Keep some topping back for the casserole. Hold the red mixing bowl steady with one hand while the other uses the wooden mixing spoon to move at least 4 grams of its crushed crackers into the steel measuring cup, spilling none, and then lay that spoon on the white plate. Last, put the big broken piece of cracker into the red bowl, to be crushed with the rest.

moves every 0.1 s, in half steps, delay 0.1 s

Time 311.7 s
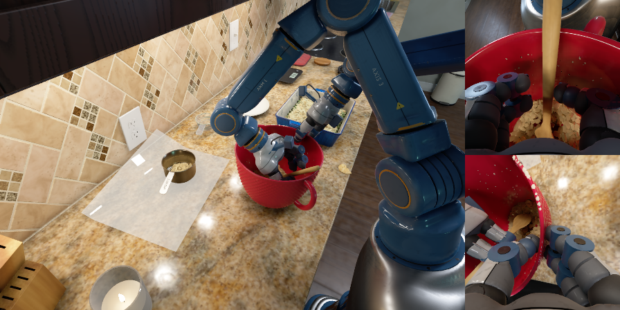C542 R543609396449586494555538574001t500487616i515511620m485511620e619536345 L534617368576562479457524413025t500525608i516477609m485477609e544525377

hold
hold
hold
hold
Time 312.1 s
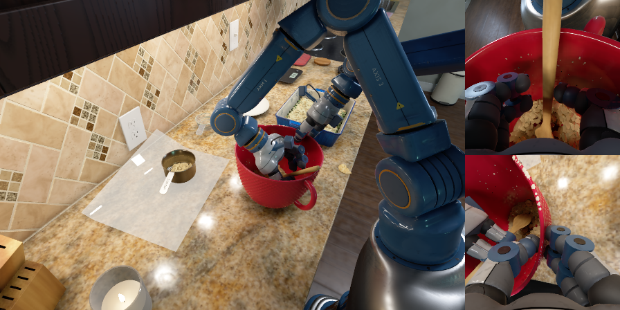C542 R543609396449586494555538574001t500487616i515511620m485511620e619536345 L534617368576562479457524413025t500525608i516477609m485477609e544525377

hold
hold
hold
hold
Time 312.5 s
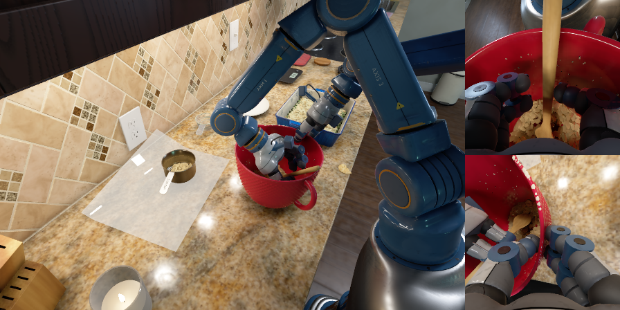C542 R543609396449586494555538574001t500487616i515511620m485511620e619536345 L534617368576562479457524413025t500525608i516477609m485477609e544525377

hold
hold
hold
hold
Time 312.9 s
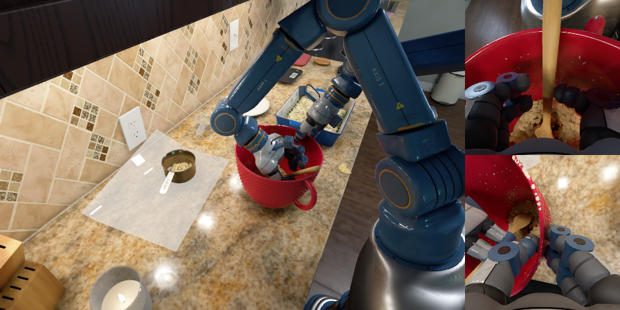C542 R543609396449586494555538574001t500487616i515511620m485511620e619536345 L534617368576562479457524413025t500525608i516477609m485477609e544525377

hold
hold
hold
hold
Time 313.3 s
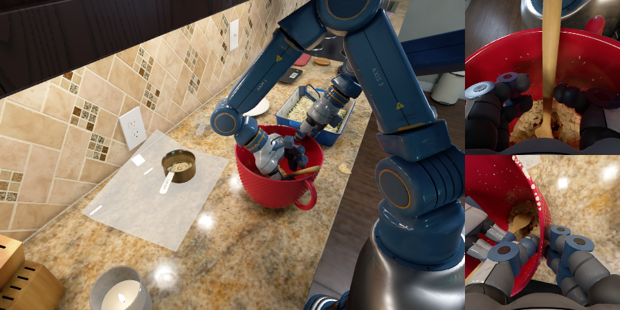C542 R543609396449586494555538574001t500487616i515511620m485511620e619536345 L534617368576562479457524413025t500525608i516477609m485477609e544525377

hold
hold
hold
hold
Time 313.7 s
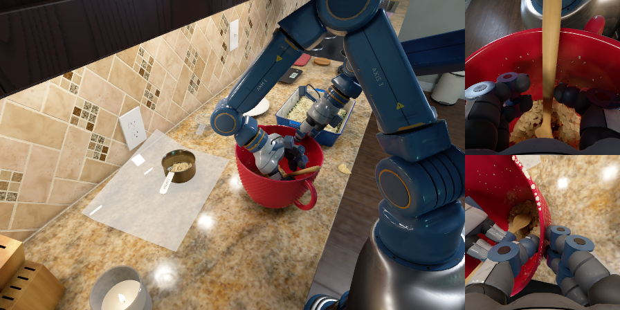C542 R543609396449586494555538574001t500487616i515511620m485511620e619536345 L534617368576562479457524413025t500525608i516477609m485477609e544525377

hold
hold
hold
hold
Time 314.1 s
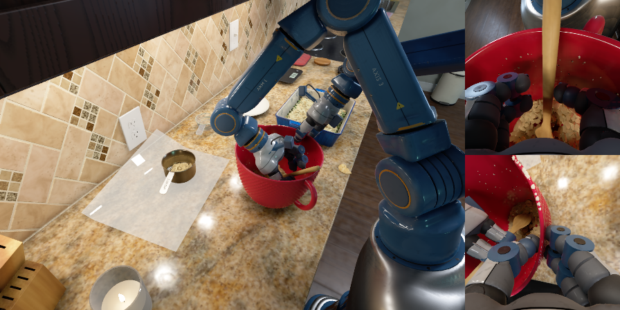C542 R543609396449586494555538574001t500487616i515511620m485511620e619536345 L534617368576562479457524413025t500525608i516477609m485477609e544525377

hold
hold
hold
hold
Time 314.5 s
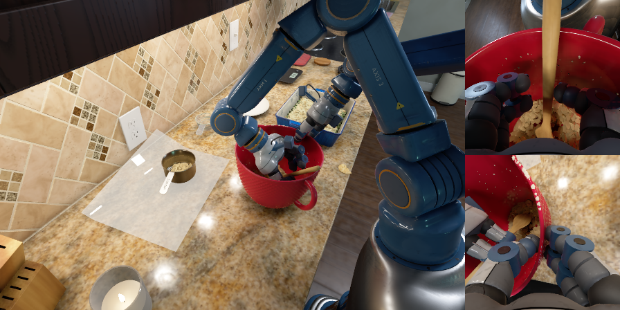C542 R543609396449586494555538574001t500487616i515511620m485511620e619536345 L534617368576562479457524413025t500525608i516477609m485477609e544525377

hold
hold
hold
Ri500496498m500497499
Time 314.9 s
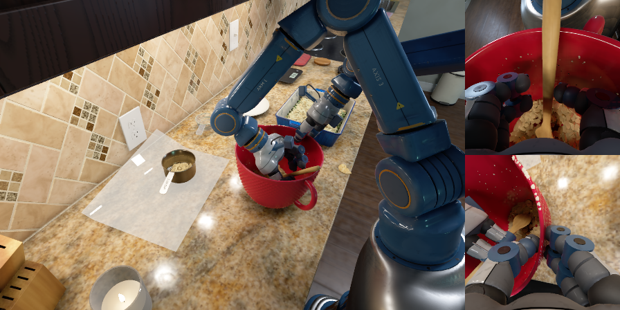C542 R543609396449586494555538574001t500487616i515511620m485511620e619536345 L534617368576562479457524413025t500525608i516477609m485477609e544525377

hold
L500500497494510505500
L502502496487522510500
L500502497485528514500
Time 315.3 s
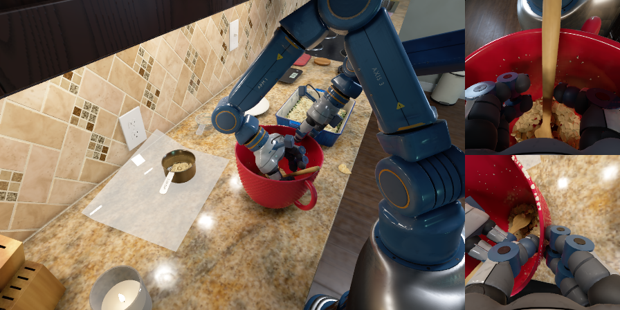C542 R543609396449586494555538574001t500487616i515511620m485511621e619536345 L534617367573563473451520415025t500525608i516477609m485476609e545525378

L498500497485528514500
L498498497485528514500
L498498497485528514500
L498500497485528514500
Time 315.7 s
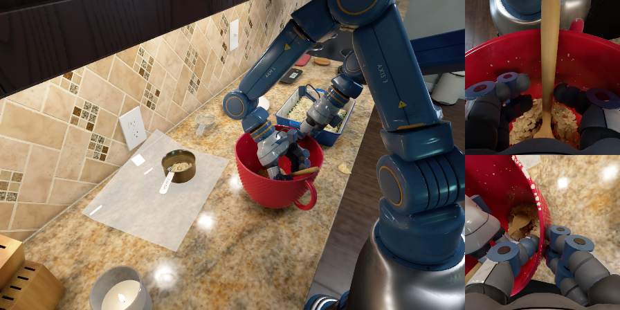C542 R543609396449586494555538574001t500487616i515511620m485511621e619536345 L533617367558566452433505426025t500525608i516477609m485476609e549523378

L498500497485528514500
L498500497485526514500
L499498496485526514500
L499498498492518509500
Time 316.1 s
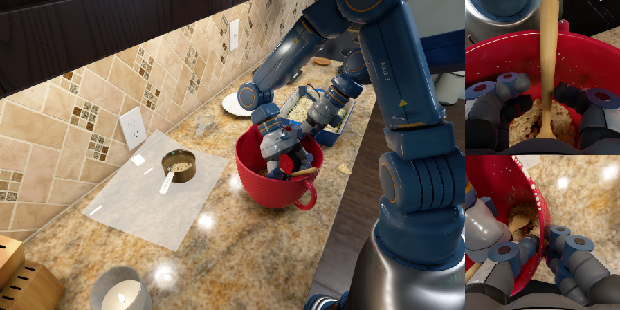C542 R543609396449586494555538574001t500487616i515511620m485511621e619536345 L533617366539565435419490442025t500525608i516477609m485476609e554521379

L500500500
hold
L499500498500500500500
hold
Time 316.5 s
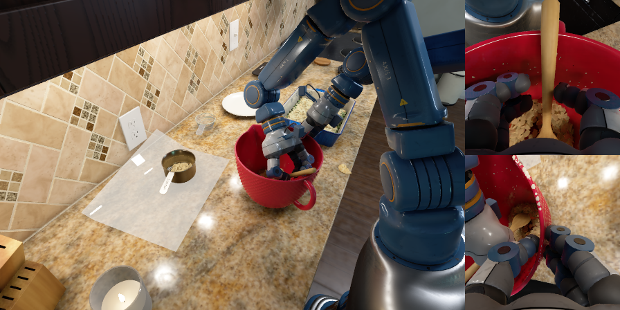C542 R543609396449586494555538574001t500487617i515511620m485511621e619536345 L533617366534564431416487447025t500525608i516477609m485476609e556521380

hold
hold
hold
hold
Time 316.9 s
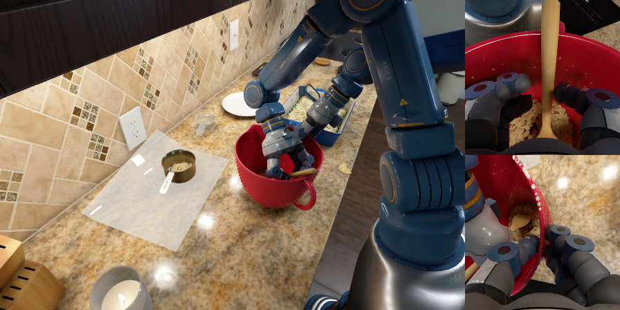C542 R543609396449586494555538574001t500487617i515511620m485511621e619536345 L533617366534564431416486447025t500525608i516477609m485476609e556521380

hold
hold
hold
hold
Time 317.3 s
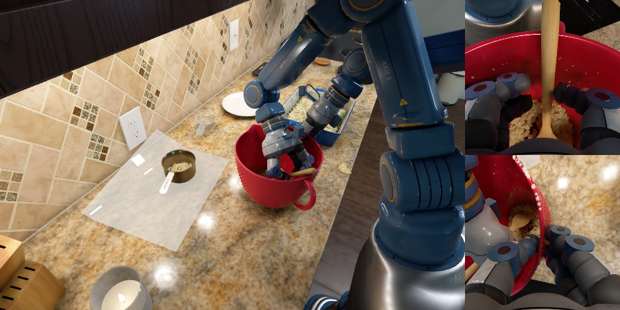C542 R543609396449586494555538574001t500487617i515511620m485511621e619536345 L533617366534564431416486447025t500525608i516477609m485476609e556521380

hold
hold
hold
hold
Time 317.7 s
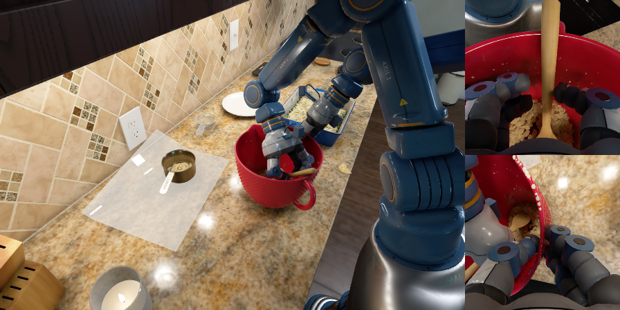C542 R543609396449586494555538574001t500487617i515511620m485511621e619536345 L533617366534564431416486447025t500525608i516477609m485476609e556521380

hold
hold
L496498498500508500500
L489498496502514499500
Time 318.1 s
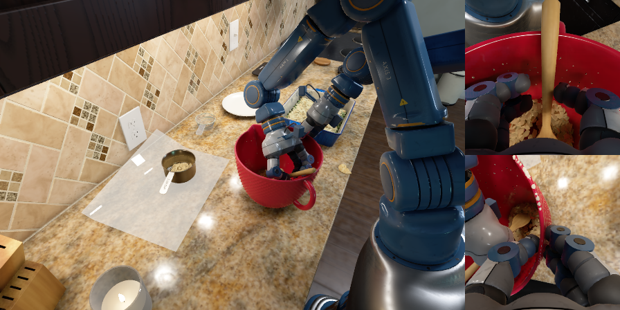C542 R543609396449586494555538574001t500487617i515511620m485511621e619536345 L532617366533564431416486447025t500525608i516477609m485476609e556521380

L493498498502510499500
L497498500
hold
L500500500
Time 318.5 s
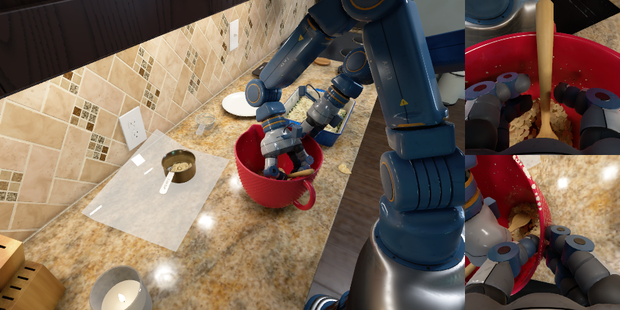C542 R543609396449586494555538574001t500487617i515511620m485511620e619536345 L531616366529564429413487452025t500525608i516477609m485476609e556520379

hold
hold
hold
hold
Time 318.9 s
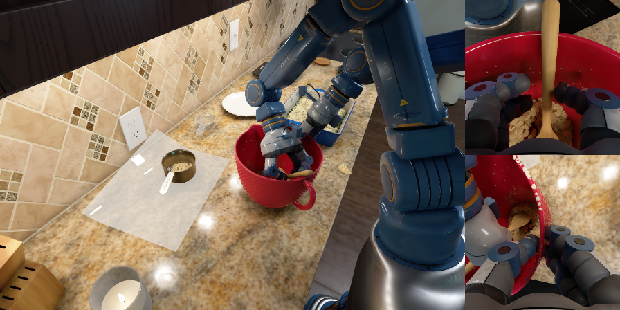C542 R543609396449586494555538574001t500487617i515511620m485511620e619536345 L531616365529564429413487452025t500525608i516477609m485476609e556521379

hold
hold
hold
hold
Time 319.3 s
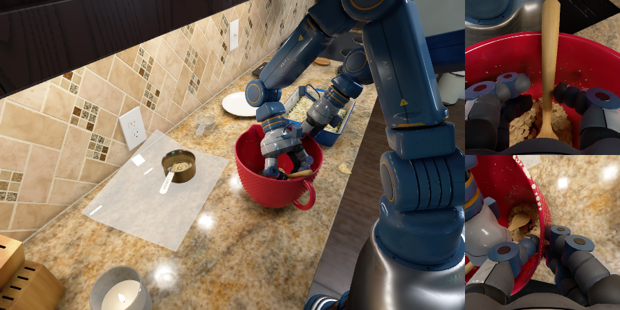C542 R543609396449586494555538574001t500487617i515511620m485511620e619536345 L531616366529564429413487452025t500525608i516477609m485476609e556521379

hold
hold
hold
hold
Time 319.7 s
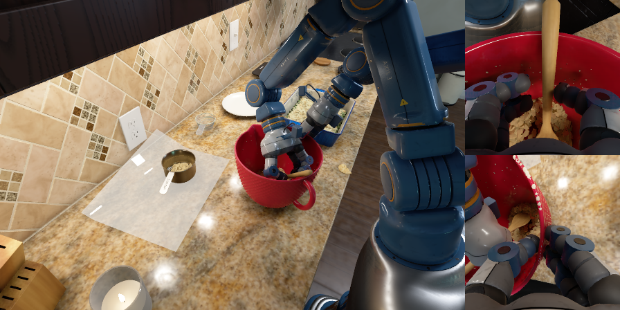C542 R543609396449586494555538574001t500487617i515511620m485511620e619536345 L531616366529564429413487452025t500525608i516477609m485476609e556521379

hold
L496500498497506500500
L493500498494512499500
L494500499496510501500
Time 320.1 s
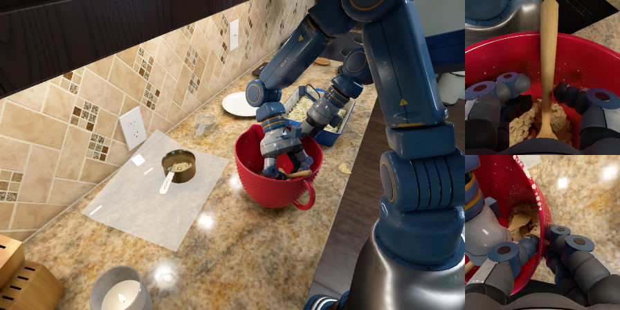C542 R543609396449586494555538574001t500487617i515511620m485511620e619536345 L530616365527563427412487455025t500525608i516477609m485476609e556521380

hold
hold
hold
hold
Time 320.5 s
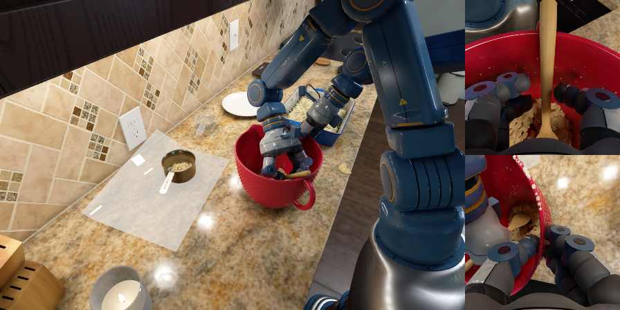C542 R543609396449586494555538574001t500487617i515511620m485511620e619536345 L530616365525562426410486458025t500525608i516477609m485476609e557521381

Lt500499500i500501500m500501500
Lt500495500i500505500m500504500
L500500500
Lt500495500i500505500m500504500
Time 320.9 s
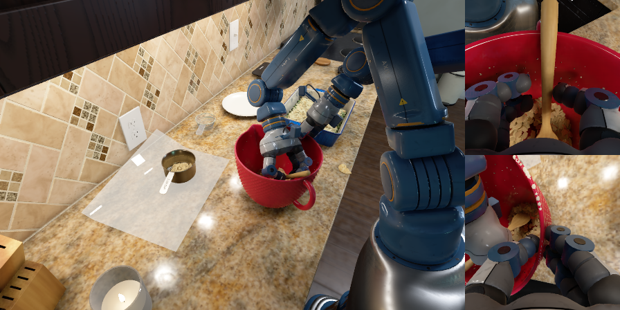C542 R543609396449586494555538574001t500487617i515511620m485511620e619536345 L530616365525562426410486458022t500522608i516479609m485478609e557521381

Lt500495500i500505500m500505500
Lt500496500i500504500
Lm500505500
Lt500498499i500502499m500501499
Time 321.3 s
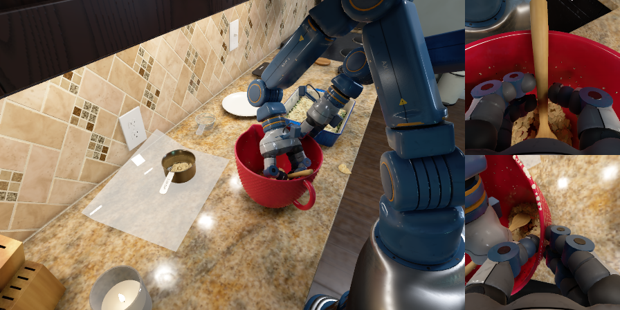C542 R543609396449586494555538574001t500487617i515511620m485511620e619536345 L530616365525562426410486458012t500517608i516484610m485483609e557521381

Lt500497498i500503498m500502499
Lt500496497i500504498m500502498
Li500503498
hold
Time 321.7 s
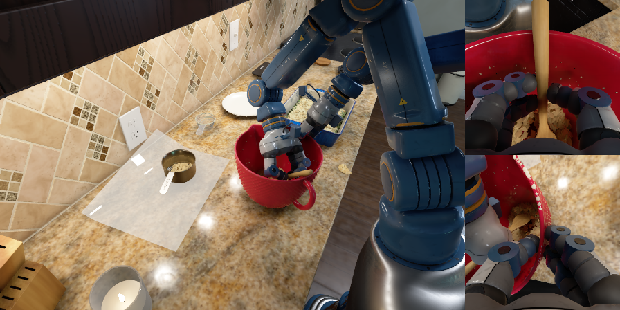C542 R543609396449586494555538574001t500487617i515511620m485511620e619536345 L530616365525562426410486458009t500516607i516485609m485484609e557521381

hold
hold
hold
hold
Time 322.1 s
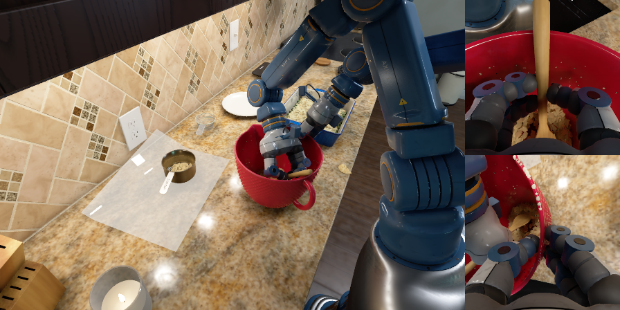C542 R543609396449586494555538574001t500487617i515511620m485511620e619536345 L530617365525562426410486458009t500516607i516485609m485484608e557521381

hold
hold
hold
hold
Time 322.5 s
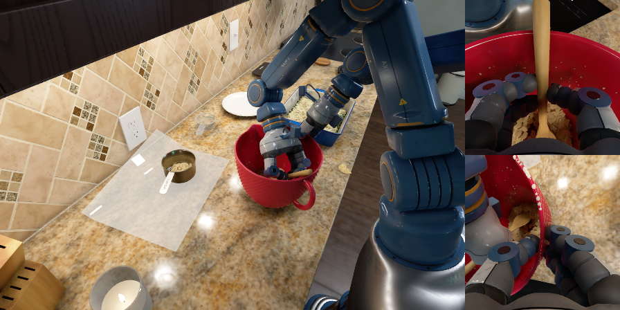C542 R543609396449586494555538574001t500487617i515511620m485511620e619536345 L530616365525562426410486458009t500516607i516485609m485484608e557521381

hold
hold
hold
hold
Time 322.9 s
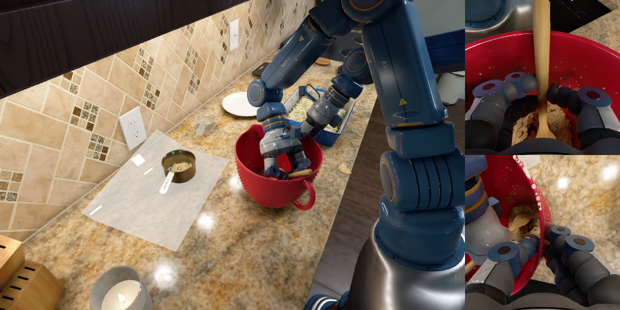C542 R543609396449586494555538574001t500487617i515511620m485511620e619536345 L530616365525562426410486458009t500516607i516485609m485484608e557521381

hold
hold
hold
hold
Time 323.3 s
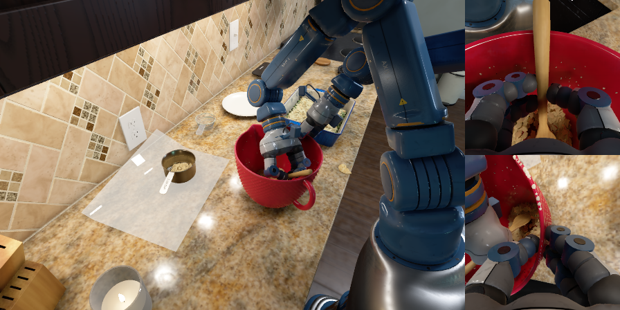C542 R543609396449586494555538574001t500487617i515511620m485511620e619536345 L530617365525562426410486458009t500516607i516485609m485484608e557521381

hold
hold
hold
hold
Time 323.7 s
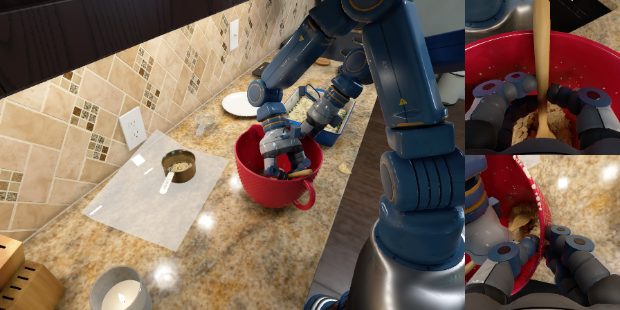C542 R543609396449586494555538574001t500487617i515511620m485511620e619536345 L530616365525562426410486458009t500516607i516485609m485484608e557521381

hold
hold
hold
hold
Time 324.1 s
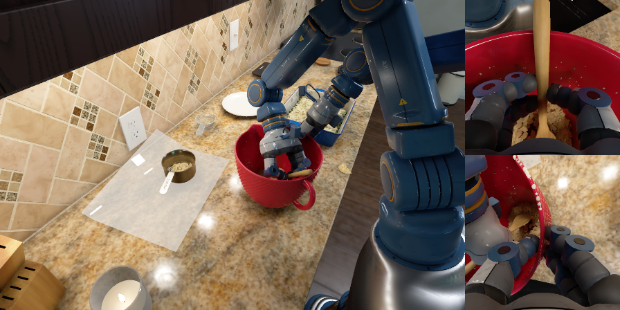C542 R543609396449586494555538574001t500487617i515511620m485511620e619536345 L530616365525562426410486458009t500516607i516485609m485484608e557521381

hold
hold
hold
hold
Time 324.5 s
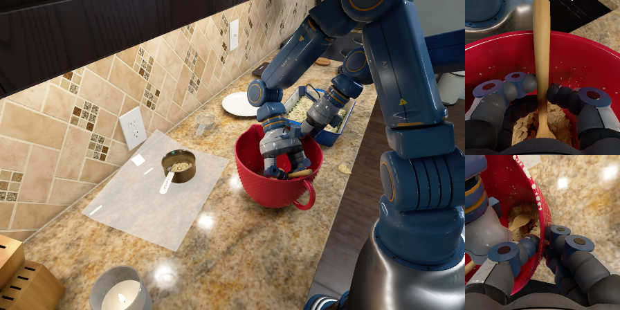C542 R543609396449586494555538574001t500487617i515511620m485511620e619536345 L530616365525562426410486458009t500516607i516485609m485484608e557521381

hold
hold
hold
hold
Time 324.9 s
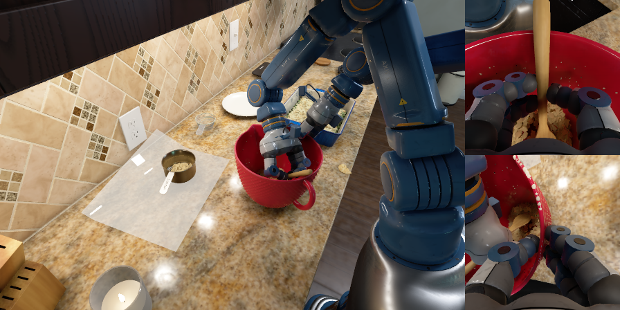C542 R543609396449586494555538574001t500487617i515511620m485511620e619536345 L530616365525562426410486458009t500516607i516485609m485484608e557521381

hold
hold
hold
hold
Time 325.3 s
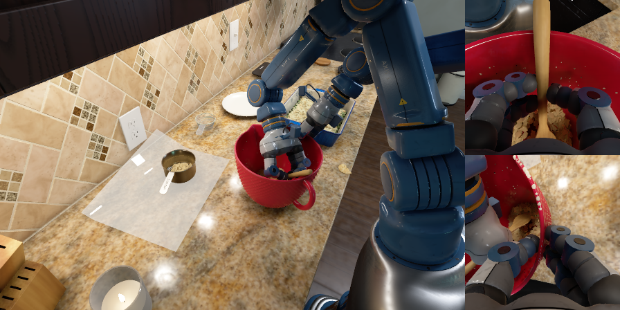C542 R543609396449586494555538574001t500487617i515511620m485511620e619536345 L530616365525562426410486458009t500516607i516485609m485484608e557521381

hold
hold
hold
hold
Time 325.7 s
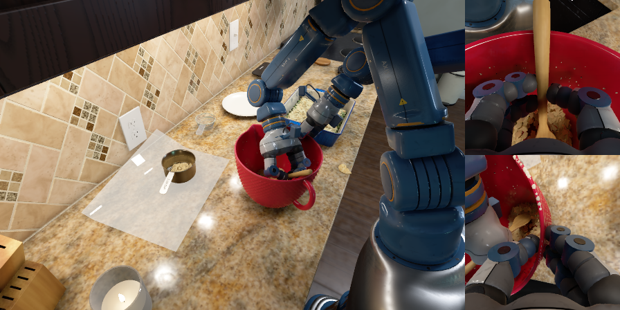C542 R543609396449586494555538574001t500487617i515511620m485511620e619536345 L530616365525562426410486458009t500516607i516485609m485484608e557521381

hold
hold
L503500500504490495500e496504505
L505500504507478489500
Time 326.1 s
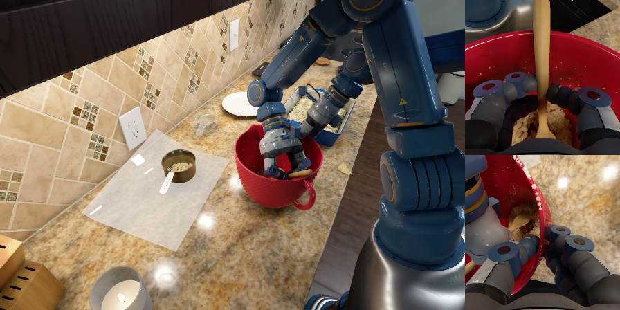C542 R543609396449586494555538574001t500487617i515511620m485511620e619536345 L530617365526563426411486457009t500516607i516485609m485484608e557521381

L505500504509474488500
L505500504509476488500
L504500502507484492500
hold
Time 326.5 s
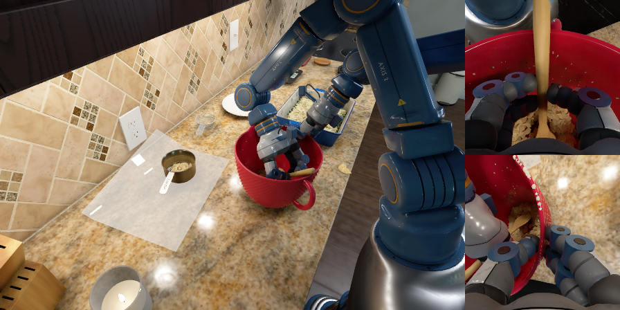C542 R543609396449586494555538574001t500487617i515511620m485511620e619536345 L531617366543564436419497441009t500516607i516485609m485484608e554523381

hold
hold
hold
hold
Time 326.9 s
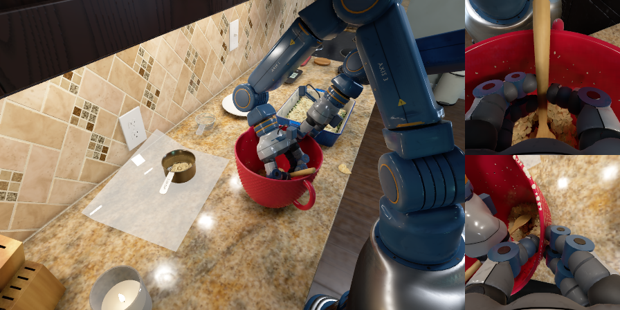C542 R543609396449586494555538574001t500487617i515511620m485511620e619536345 L531617366545564437420498440009t500516607i516485608m485484608e553523381

hold
hold
hold
hold
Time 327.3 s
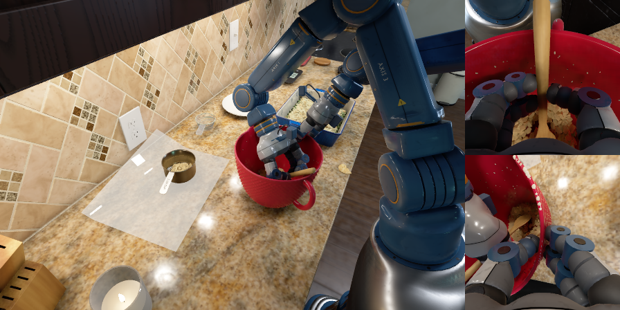C542 R543609396449586494555538574001t500487617i515511620m485511620e619536345 L531617366545564437420498440009t500516607i516485608m485484608e553523381

hold
hold
hold
hold
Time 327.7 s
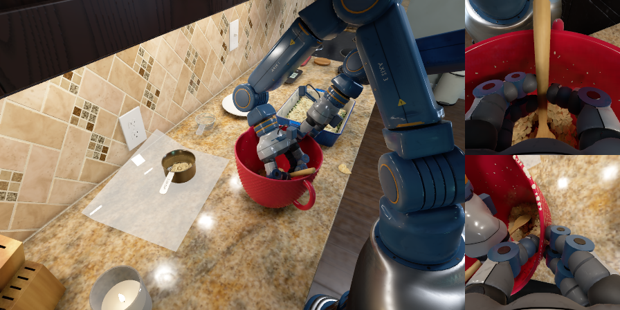C542 R543609396449586494555538574001t500487617i515511620m485511620e619536345 L531617366545564437420498440009t500516607i516485608m485484608e553523381

hold
hold
hold
L503498500504490495500
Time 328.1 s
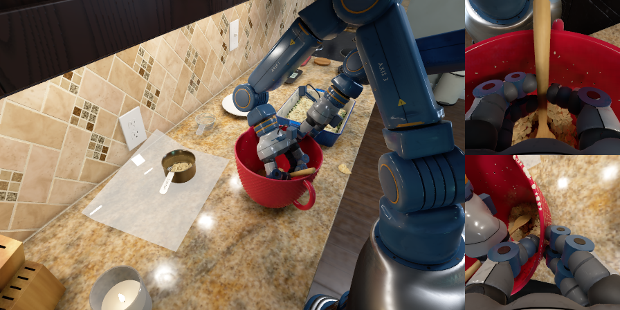C542 R543609396449586494555538574001t500487617i515511620m485511620e619536345 L531617366545564437420498440009t500516607i516485608m485484608e553523381

L505500504507478489500
L505500504510474487500
L505500504510476490500
L504500502506484495500
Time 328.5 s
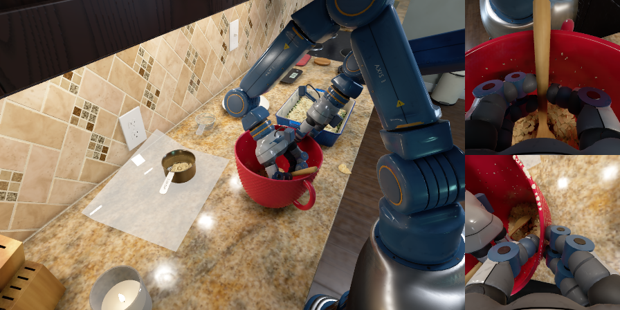C542 R543609396449586494555538574001t500487617i515511620m485511621e619536345 L532617367558563449430507429009t500516607i516485608m485484608e550524380

hold
hold
hold
hold
